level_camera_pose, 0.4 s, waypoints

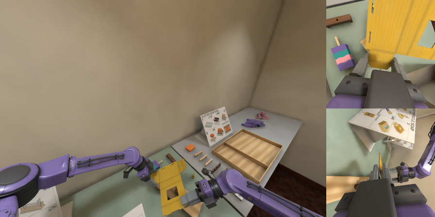R 91 536 265, -88 47 -10, -47 -88 -5, 12. L -49 591 403, 50 87 6, 12 0 -99, 65. Base. Camera 1585, 0 39 92, 100 0 0
R523634316412547490453412495012 L488648351550587506512500401065 B500500500

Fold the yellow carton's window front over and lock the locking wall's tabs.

R523634316412547490453412494009 L488648351549587506511501401060 B500500499
